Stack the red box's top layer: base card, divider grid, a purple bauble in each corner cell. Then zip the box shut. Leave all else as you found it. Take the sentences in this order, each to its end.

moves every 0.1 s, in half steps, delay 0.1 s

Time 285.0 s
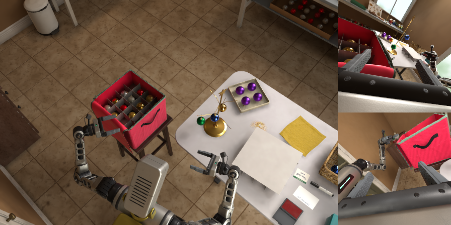C560 R523902408408507538538536585110e560944333 L417894459595507532532469411110e363946397

hold
R512508495502504492500
R531518488504510478500
R544526484507516469500
R549528483508516465500
R549528483508516465500
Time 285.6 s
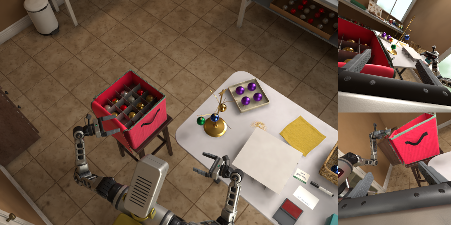C560 R530906405413520546550526583110e563943329 L417894459595507532532469411110e363946397

R549526483508516467496
R549526483508516467500
R549526483508516467492
R549526483508516465500
R551526484506516464493
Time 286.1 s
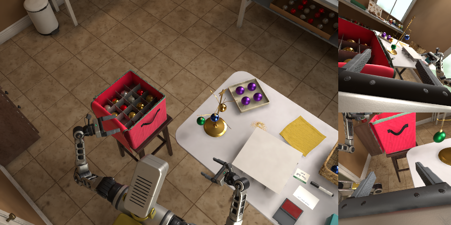C560 R543913401431540560566501575098e568939317 L417894459595507532532469411110e363946397

R551524484506516466500
R551524482508516467492e500498458
R551524482508516467500
R551524484508516467492
R551522484508516467500
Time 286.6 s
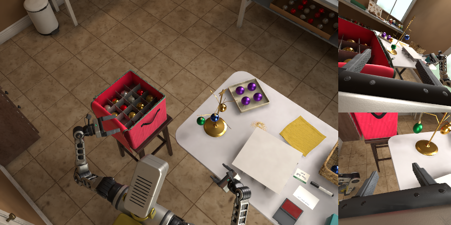C560 R557919396456554572573474564075e569938305 L417894459595507532532469411110e363946397

R551522482508516467492
R554522480508516465500
R554522480508516465492
R551522482506516466500
R551520482506518466492e476520470
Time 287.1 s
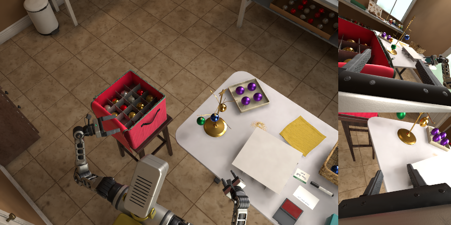C560 R571925391485557581569447550059e566939294 L417894459595507532532469411110e363946397

R552520480508518467500
R552520480508516467493
R552518480508516467500
R552518480508516467496
R552518480508516467500
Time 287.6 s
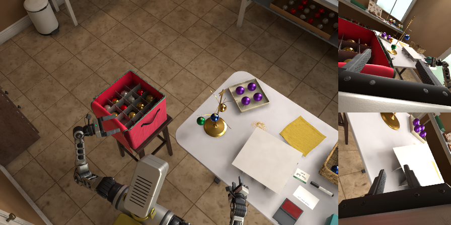C560 R585930386514551585555425536040e558944286 L417894459595507532532469411110e363946397

R552518480508518467500
R552516480508518467500
R552516480508516465500
R550516477508516465500
R550516477508518467500
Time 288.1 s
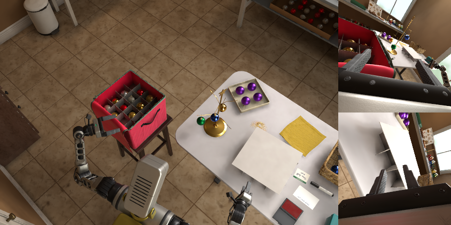C560 R599935381541536584533409523040e548951281 L417894459595507532532469411110e363946397

R550514477508518467500
R549516477508516467500
R537510482505512475500
R517506492
hold
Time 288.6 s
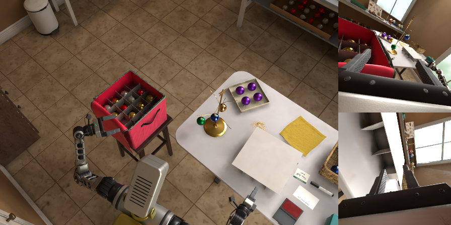C560 R610938376559518579510402514040e538957280 L417894459595507532532469411110e363946397

hold
R503500503
R518506524
R534514546
R542518554
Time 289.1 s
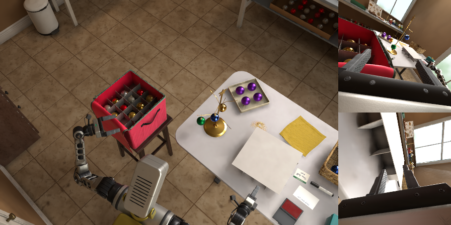C560 R613939379559517579511402514040e539958282 L417894459595507532532469411110e363946397

R539516551
R530512540
R521508527
R511504514
hold
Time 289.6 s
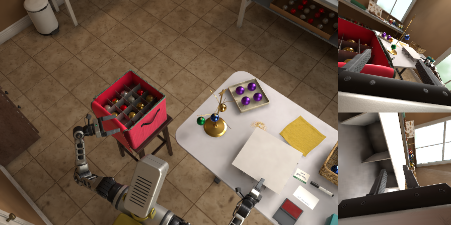C560 R621942390559518579511402514040e546958293 L417894459595507532532469411110e363946397

hold
R500500500500500500460
hold
hold
hold
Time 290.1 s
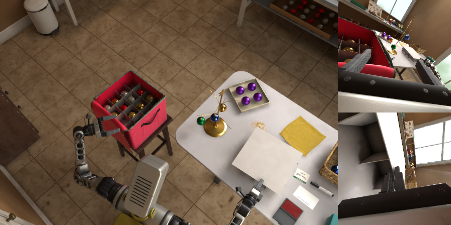C560 R621941390559516579510401513004e547957294 L417894459595507532532469411110e363946397

hold
hold
hold
hold
R499478498500500500500 L500462500
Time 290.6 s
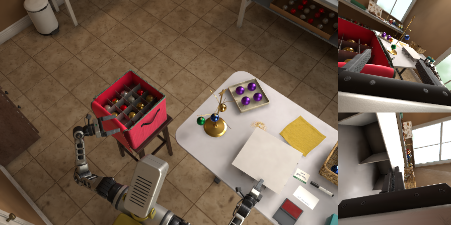C560 R621941390559514579509401512003e546958293 L417894459595507532532469411110e363946397

R495448494506500495500 L500428500
R495430494508500494500 L501442498
R496426501506498495500 L500480500
R494404513506496495500e532484524
R494392521503494497500
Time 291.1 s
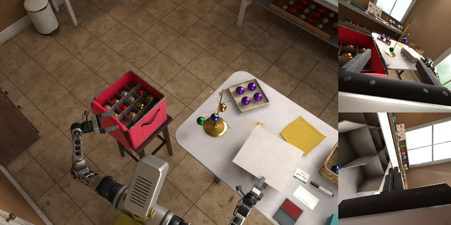C560 R620926390559507580504400506001e548957294 L417884459595507532532469411110e360939401

R492390527502494499500
R491390529502492501500
R491390531500492500500
R491390529501492498500
R491392529501492498500e550438544
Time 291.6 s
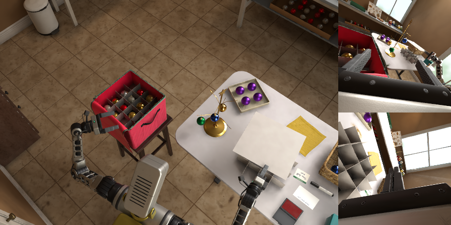C560 R618897397554506584503400505001e563946304 L417884459595507532532469411110e360939401

R491392529502492501500e546434549
R491392529502492501500e541430552
R492392527501492498500e534428554
R491390529501490498500e526426560
R489390530502490499500
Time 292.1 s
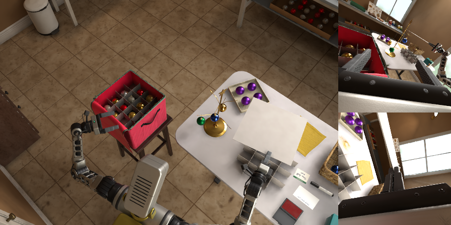C560 R616869405548507588503400506001e575927317 L417884459595507532532469411110e360939401

R482392534502490499500
R475396536502490501500 L500500500
R464400544502486501500
R454406549502484499500e486426569
R442418554501482498500
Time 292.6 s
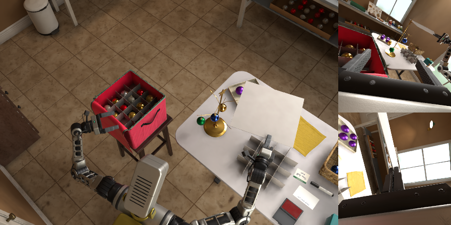C560 R609842415537507593503400506001e577905333 L417884459595507532532469411110e360939401

R430430559500480500500
R422444560500478500500
R414456564502478499500
R408472564502478499500e469476549
R406482564500476500500e465484548
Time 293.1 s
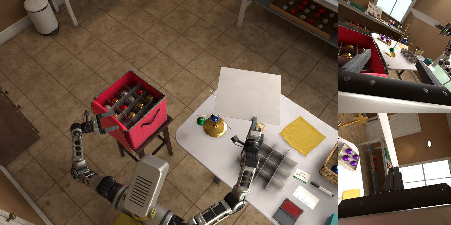C560 R589826431519507598501400507001e571889348 L417884459595507532532469411110e360939401

R402490563500476500500e466488544
R400496562500476500500e467490540
R401502560500476500500e465496542
R401506560500476500500
R401512558502478501500
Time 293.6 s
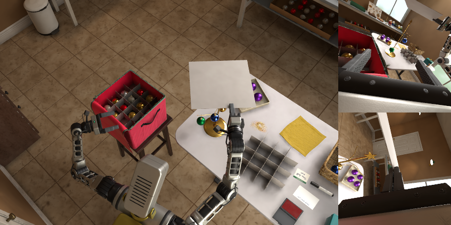C560 R563825448497508600499400508001e562885360 L417884459595507532532469411110e360939401

R401518554502478501500
R400530548500476500500
R401542544498476499500e468526532
R406552537500478500500e468544530
R408562529499480502500
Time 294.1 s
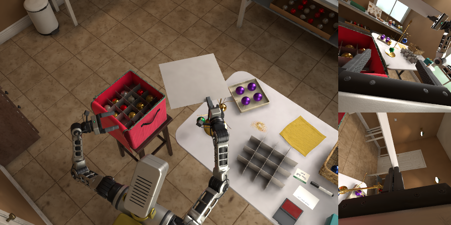C560 R536833461476508597497400508001e553889369 L417884459595507532532469411110e360939401

R417572521499480502500
R421580512500482500500
R429588506500484500500
R435592502500484500500
R440596497500486500500e483584493
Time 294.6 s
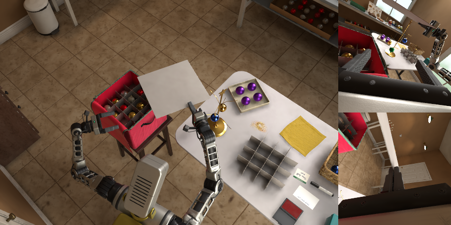C560 R515853465461508592496400508001e548905373 L417884459595507532532469411110e360939401

R444598492500488500500
R447598490500488500500
R448598491500488500500
R448600491500488500500
R450592492500488500500e478566477
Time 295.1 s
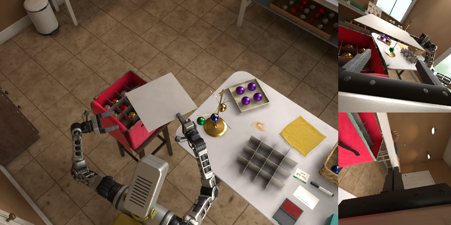C560 R501880463451508587496400507001e544926369 L417884459595507532532469411110e360939401

R468558495
R486520498
hold
hold
B501500501
B506500510
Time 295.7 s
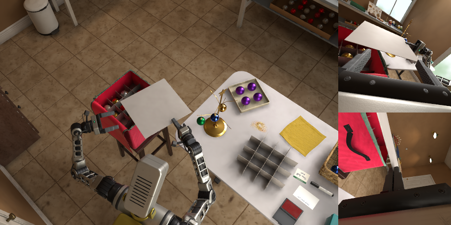C560 R495890462447509584495400507001e541935366 L417884459595507532532469411110e360939401

R502500501 B516500527
R499502502 B527501545
R499502504 L499502502 B534502558
R497500503 L498502501 B537502563
B535502560
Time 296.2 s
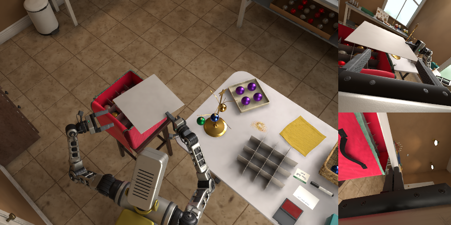C560 R484890475438509578494400507001e540935385 L407884463590507543543469415110e356939399

B529501549
B520501533
R501498496 B509500515
R503498497 L502498499
hold
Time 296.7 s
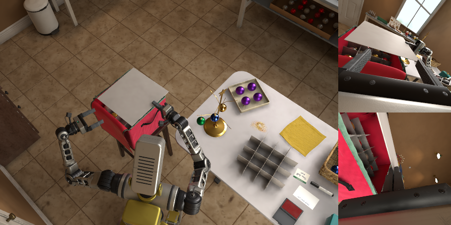C560 R466890490426509567493400506001e536935410 L392884466583507556555469423110e352940395

hold
hold
hold
R494502507490500491500
R486508513479502479500
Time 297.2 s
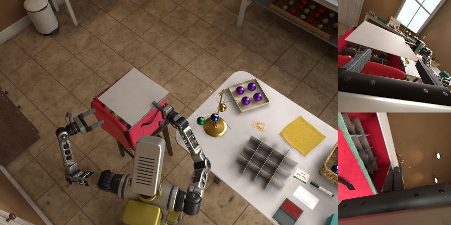C560 R467890489427510567493400506001e536935409 L392884466583507556555469422110e352939395

R481520515476502476500
R481536515479502479500
R480548519487500486500
R479564523490500491500
R479554521
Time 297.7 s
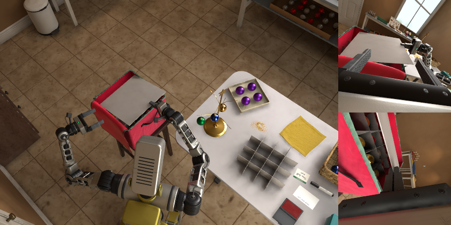C560 R461898494431533564476406522001e534925414 L392884466583507556555469422110e352939395

R483538516499500502500
R482532518503500505500
R482528518501500502510
R488516511497500495500
R494504505491500489511e486478513
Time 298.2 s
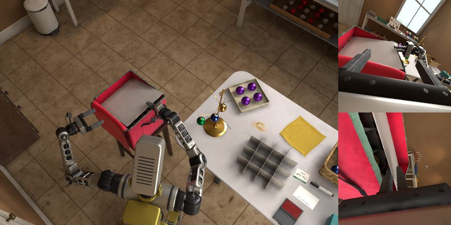C560 R457908499431533564476406523011e530929414 L392884466583507556555469422110e352939395

R495498503487500486500
R498506501484500485500
R501504498481500480500
R506502493478500475500
R512498489478500475500
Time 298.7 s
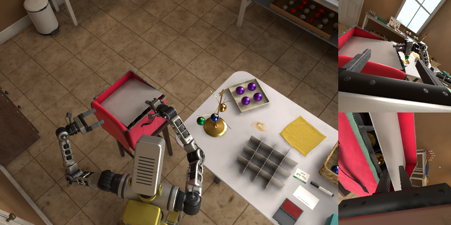C560 R456908499437552558462414535022e527920418 L392884466583507556555469422110e352939395

R514494487481500480500
R515490486487500488500
R515488486492500493500
R513492491
hold
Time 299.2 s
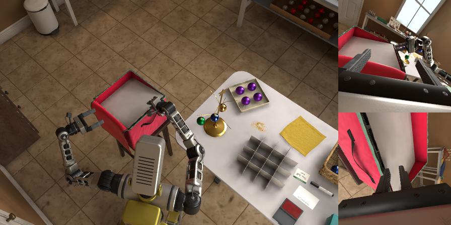C560 R460906496445567551451425545022e527910420 L392884466583507556555469422110e352939395

hold
hold
hold
R509476490
R520450481
R526436474e512472503
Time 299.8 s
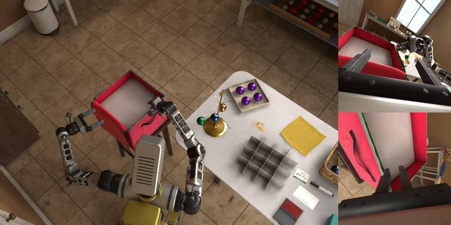C560 R461903494445567550451425545022e527909420 L392884466583507556555469422110e352939395

R523442478
R515464486
hold
hold
hold
R500496500 L500496500
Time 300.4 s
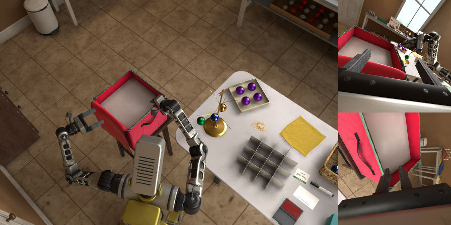C560 R466893490445567550451425545022e530904421 L392884466583507556555469422110e352939395

R500488500e498486501 L500486500e500488500
R500474500e498472499 L500472500e500474500
R500460500e500458500 L500460500e500460500
R500450500e498448501 L500450500e498452501
R500442500e498444501 L500444500e495446503
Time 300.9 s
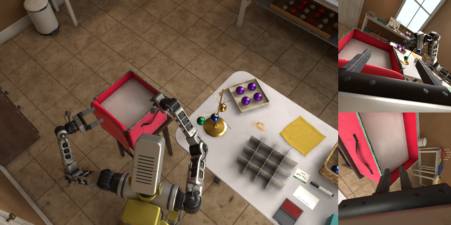C560 R465888490445567550451425545022e530899421 L392878466583507556555469422110e352934395

R500450500e498450501 L500450500e498452501
R500458500e500456500 L500458500e500458500
R500462500e500460500 L500460500e501460498
R500458500e500456500 L500458500e500458500
R500458500e498458499 L500458500e500458500
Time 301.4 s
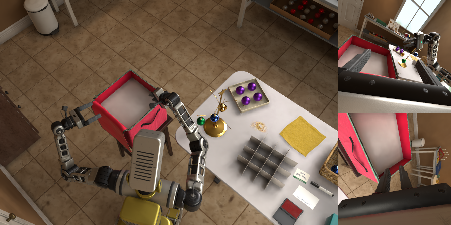C560 R465875490445567550451425545022e530886421 L392865466583507556555469422110e352921396

R500458500e498456499 L500458500e500458500
R500458500e500456500 L500458500e500458500
R500458500e500456500 L500458500e500458500
R500466500e500464500 L500466500e503464497
R500478500e501474498 L500478500e506474495
